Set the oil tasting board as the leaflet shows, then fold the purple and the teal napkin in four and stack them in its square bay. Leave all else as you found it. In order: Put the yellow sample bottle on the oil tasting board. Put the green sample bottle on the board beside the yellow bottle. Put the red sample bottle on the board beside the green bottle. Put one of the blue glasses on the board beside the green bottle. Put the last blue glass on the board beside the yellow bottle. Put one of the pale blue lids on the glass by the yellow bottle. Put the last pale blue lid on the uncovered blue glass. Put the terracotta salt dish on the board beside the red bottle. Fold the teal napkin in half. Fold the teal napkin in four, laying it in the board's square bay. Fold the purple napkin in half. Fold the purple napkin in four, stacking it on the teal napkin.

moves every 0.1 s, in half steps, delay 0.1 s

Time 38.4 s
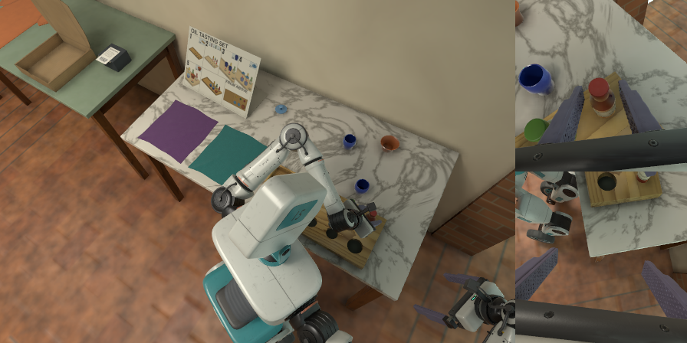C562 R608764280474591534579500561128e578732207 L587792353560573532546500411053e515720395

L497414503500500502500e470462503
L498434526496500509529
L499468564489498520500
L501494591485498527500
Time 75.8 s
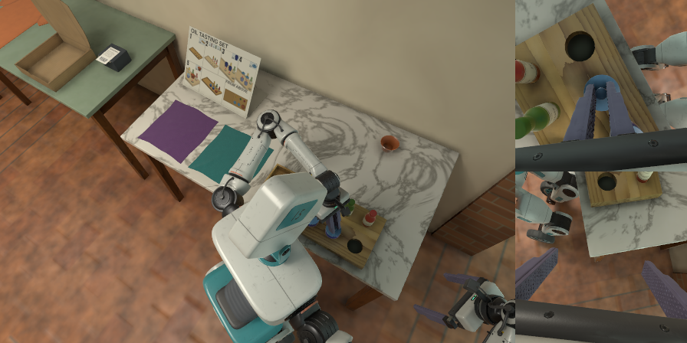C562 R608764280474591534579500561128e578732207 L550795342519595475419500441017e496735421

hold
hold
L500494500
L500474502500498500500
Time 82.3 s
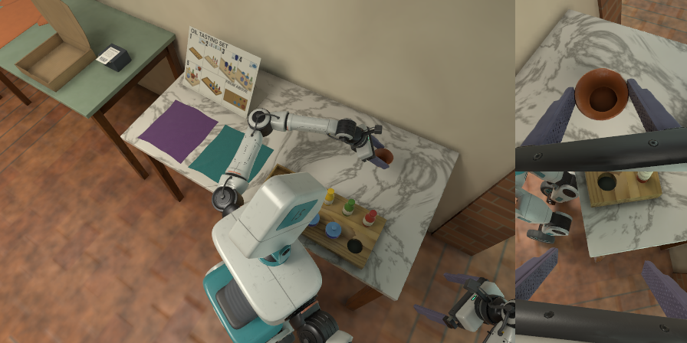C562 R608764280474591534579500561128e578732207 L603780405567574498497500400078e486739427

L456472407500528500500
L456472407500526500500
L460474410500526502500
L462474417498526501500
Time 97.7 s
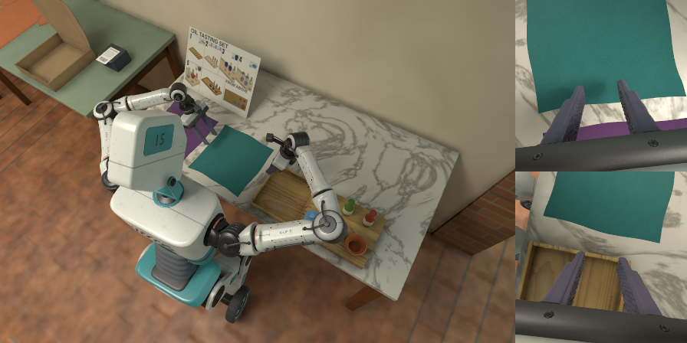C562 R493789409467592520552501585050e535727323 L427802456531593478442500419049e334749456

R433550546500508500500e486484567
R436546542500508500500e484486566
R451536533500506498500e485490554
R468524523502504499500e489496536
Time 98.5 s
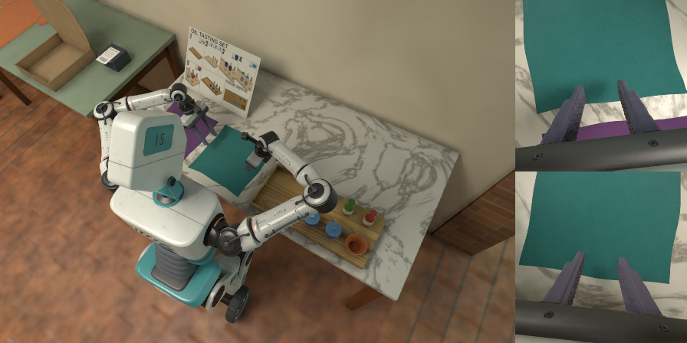C562 R473803422470593522559500581050e530723343 L427803456530593478441500419049e334749456

R500502500 L500504500
R499518496500498500500 L498520493
R496536493500496500500 L495536486500498500500
R495542495500496502500 L495540488500496502500
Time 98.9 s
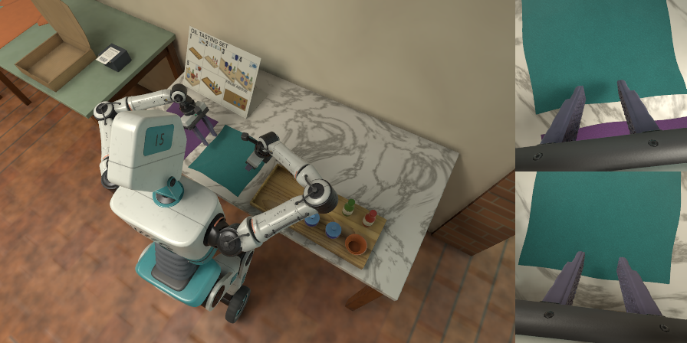C562 R473805421470593522559500581050e530723343 L427805455531593478441500419049e333750456

R497538497 L496538493
R500534498500498500500 L499536498
R500530500500498500489 L500532498500500500489
R500516502500500500500 L500518500
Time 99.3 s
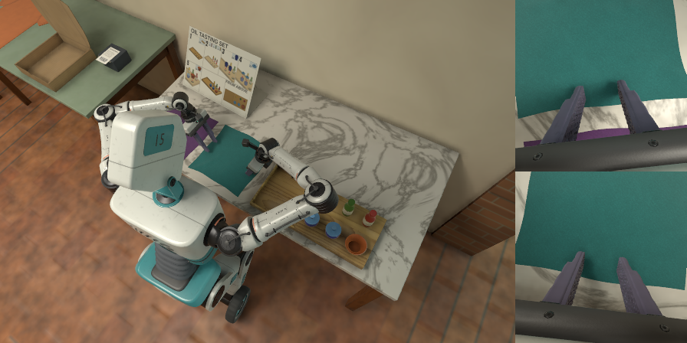C562 R473813420469593521557500582050e531727345 L426813453530593478443499418049e332753456

R500506500500502500478 L500506500500500500478
L500506500500500500500e499492498
R500506498498500500490 L500506500500500500490e498494500
R500506500499500498490
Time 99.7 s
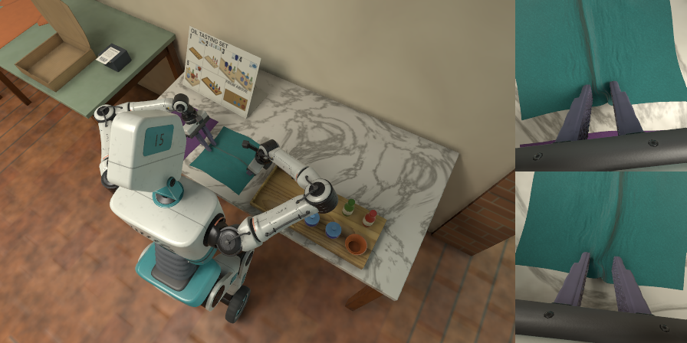C562 R472815421469592522557500582028e531728346 L426815453531593478443500418028e332753456

L500506500500500500497
hold
R500506500500500500490 L500506500500500502492
R502506500500500500491 L500506500500500502492
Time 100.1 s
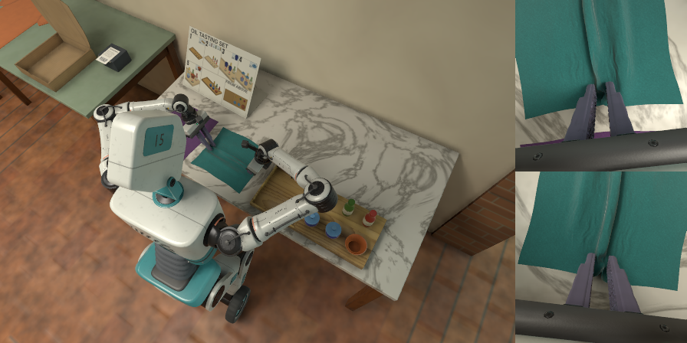C562 R472815421469593521557500582018e531727346 L426815453531593479443500418016e332753456

R502506500500500500491
R502506500498500500491
hold
R500506498500500500495
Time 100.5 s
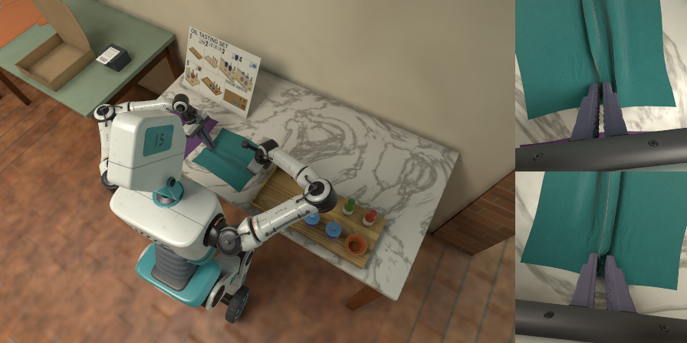C562 R472815421469593521557500582010e531727346 L426815453531593478443500418007e332753456

R500506498500500500495
R502506500500500500495
R502506500
hold
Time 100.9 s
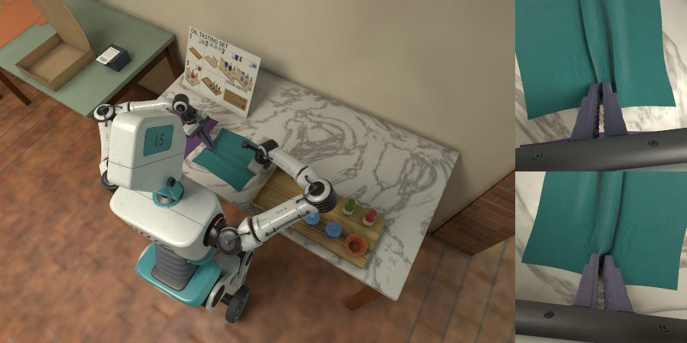C562 R472815421469592522557500582008e531728346 L426815453531593478443500418007e332753456

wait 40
R502498500 L500498502
R500484500 L500484500
R500466500 L500466500500500500495
R500456498e494478490 L500456498
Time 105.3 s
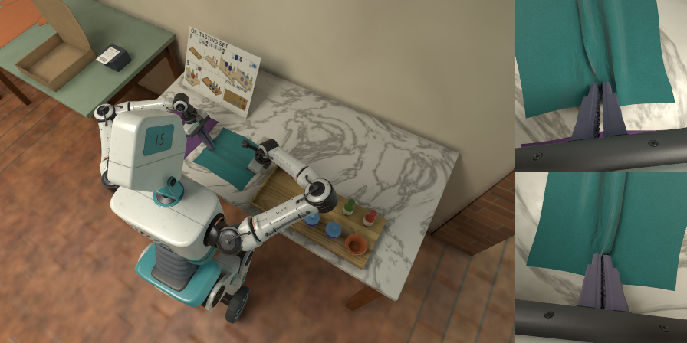C562 R472813421469593521557500582002e531727346 L426814453530593478443500418006e332752456

R500454500 L500454500
R500454502 L500454500
R500458502 L500458500
R500466500 L502464500
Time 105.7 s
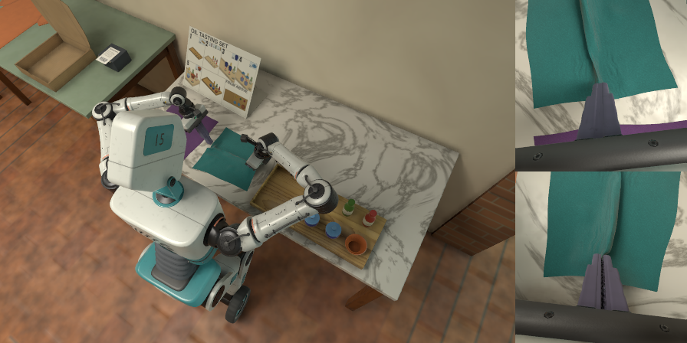C562 R472803421469593522557500582002e530723343 L426804453530593478443500418000e332749456

R500478500 L502478500
R500490500 L500492500
hold
hold
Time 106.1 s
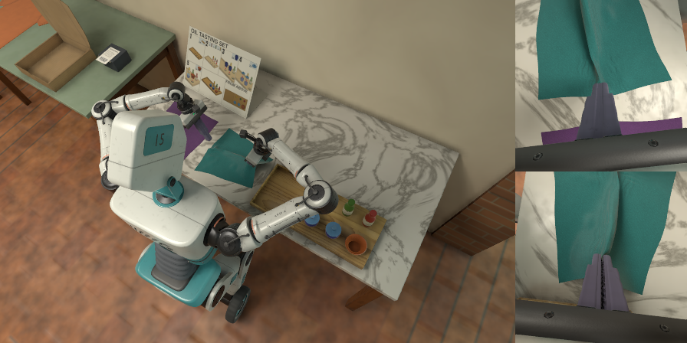C562 R472798421469593521557500582002e530722342 L427798453530593478443500418000e333747456

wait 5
L506520493500500500540
L513538489500500500540
L517546488500500500540
L517548490500500500540
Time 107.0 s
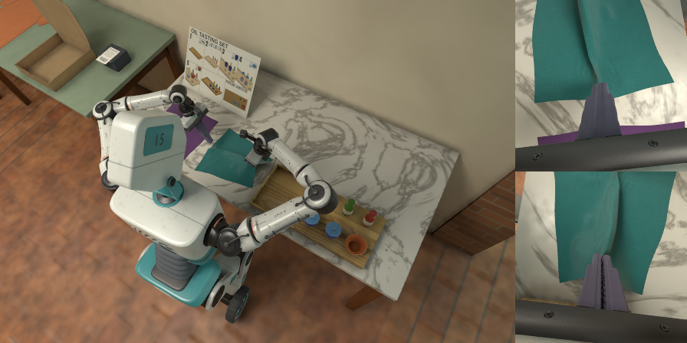C562 R472798421469593522557500582002e530722342 L428802452530593478443500418000e334748456

L512544493500500498540
L505538495500500498526
L501532496
L500528498500500500489
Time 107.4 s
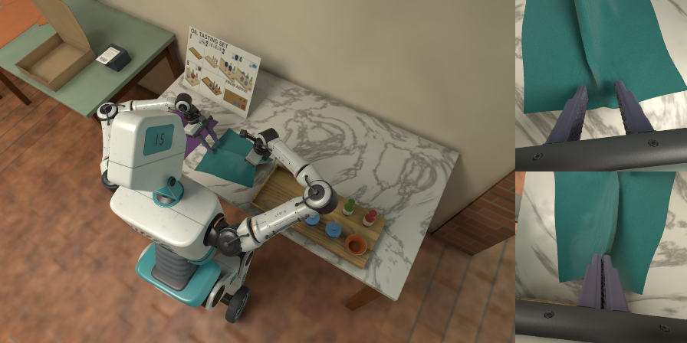C562 R472798421469593522557500582002e530722342 L430812450531593478443500418042e335752457

L502516500
L500508500500500500490
hold
hold
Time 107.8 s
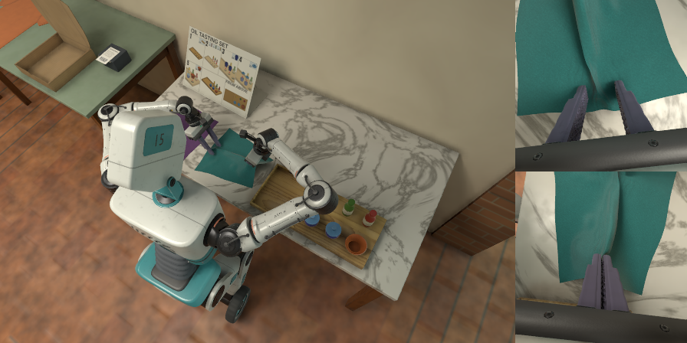C562 R472798421469593522557500582002e530722342 L431815450531593478443500418042e335754457

L500508502501500502490
L500508502501500502490
L498508501500500500490
Le499496498
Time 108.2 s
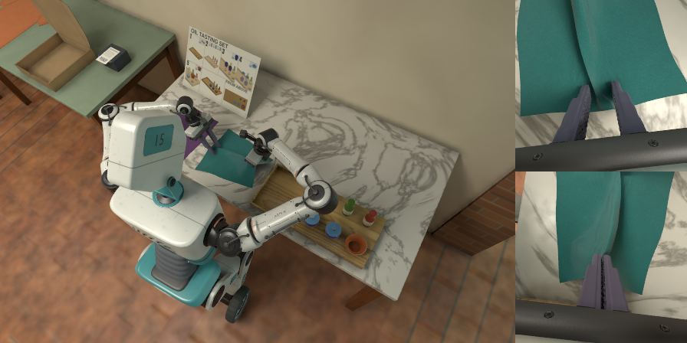C562 R472798421469593522557500582002e530722342 L431815450531593479443500418032e336753457

L498508500500500500490
L498508500500500502490
L498508500500500502490
hold
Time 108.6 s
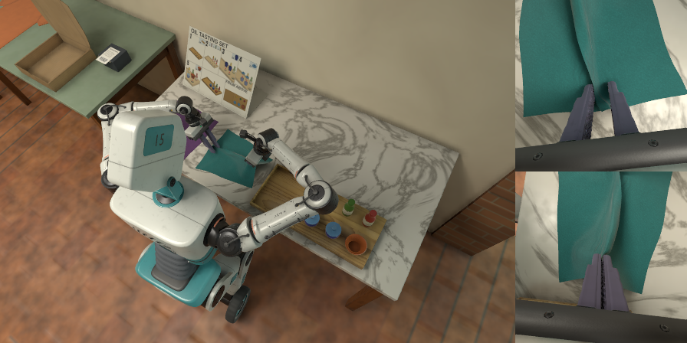C562 R472798421469593522557500582002e530722342 L431815450531593478443500418022e335753457

L498508500500500500494
L498508500500500502494
L498508500500500502494
hold
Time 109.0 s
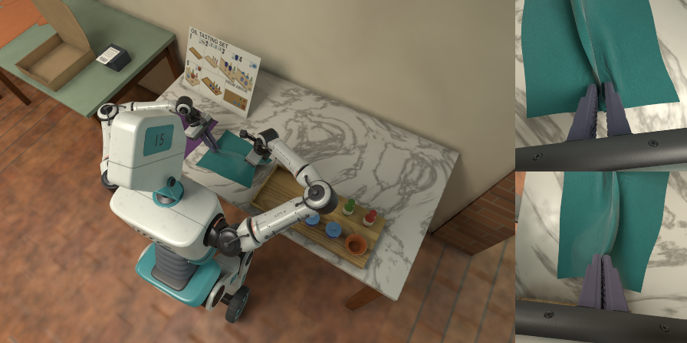C562 R472798421469593522557500582002e530722342 L431815450531593478443500418006e335753457

hold
hold
L498508500500500502490
hold
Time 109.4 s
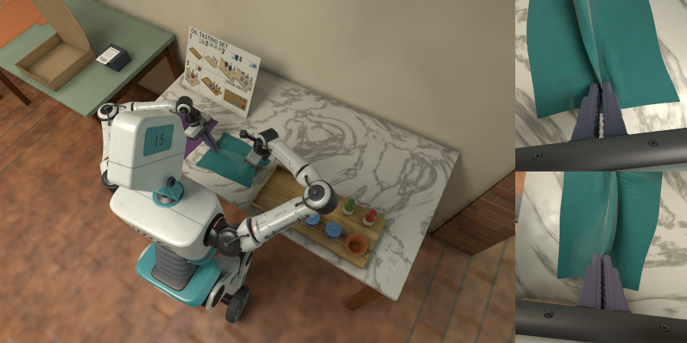C562 R472798421469593522557500582002e530722342 L431815450531593478443500418006e335753457

hold
hold
hold
L493494502
L490478506
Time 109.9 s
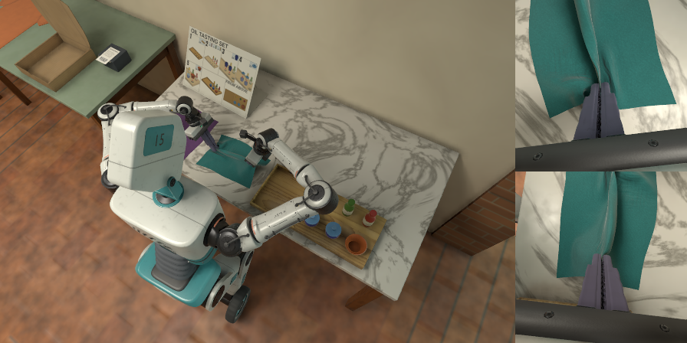C562 R472798421469593522557500582002e530722342 L431815450531593479443500418002e335753457

L492460508
L488454507
L488452507
L490456508
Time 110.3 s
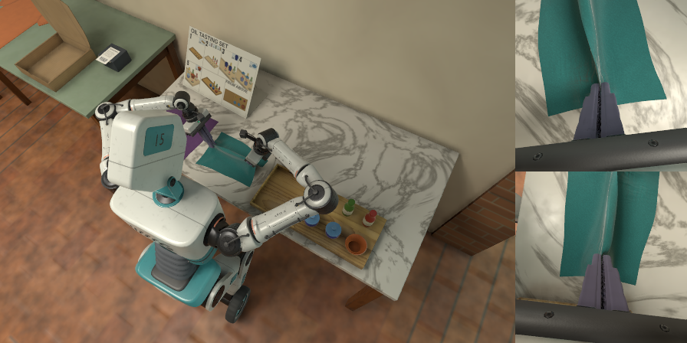C562 R472798421469593522557500582002e530722342 L429808451530593478443500418002e334750456

L490462506
L492470506
R500502498498500500500 L495482505
hold
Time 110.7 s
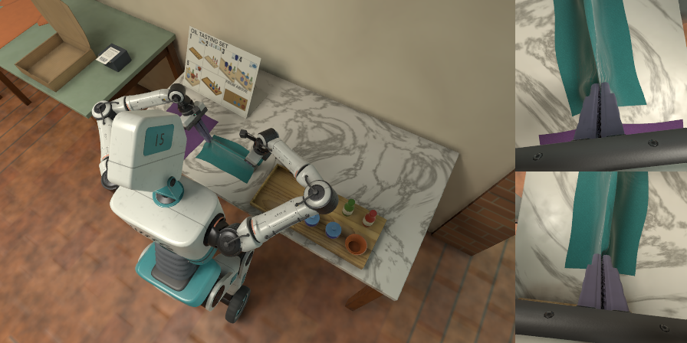C562 R472798421469592522557500582002e530722342 L427799452531593478443500418002e333747456

R502500499
hold
R500498498500502500500 L498500501
R491488494499510498500 L496488507502508500500
R479476487497518495500 L494474515503518503500
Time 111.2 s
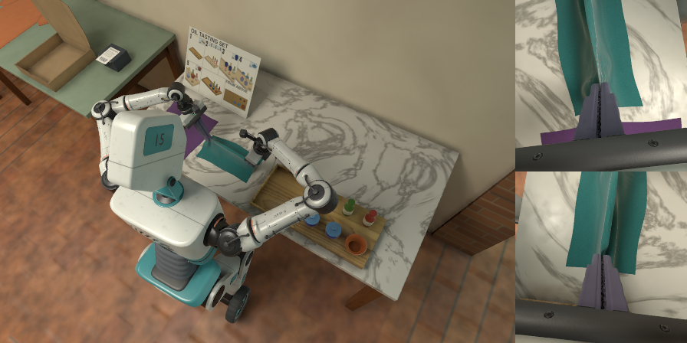C562 R472798421468592522557500582002e530722342 L426798453531593478443500418002e333747456

R466464479497524495500 L495462521503524505500
R458456478497528497500e466444494 L494456525503528505500
R454454479495530497500e459438498 L494454525505532503500
R449456480495532497500 L496456524505532503500
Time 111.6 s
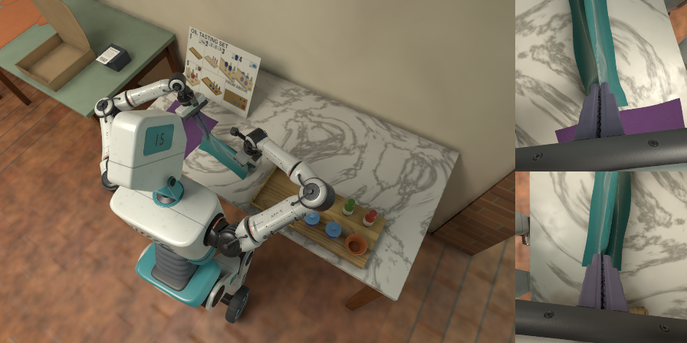C562 R465790418475593525570500571002e525712341 L426790457524594475429499429002e338744457

R445462479493536496500 L499462522505534503500
R439472479493538496500 L499472522505538503500
R429486479493542496500 L501484523507542504500e545482502
R424496482492544498500 L503496521507542504500e539482499
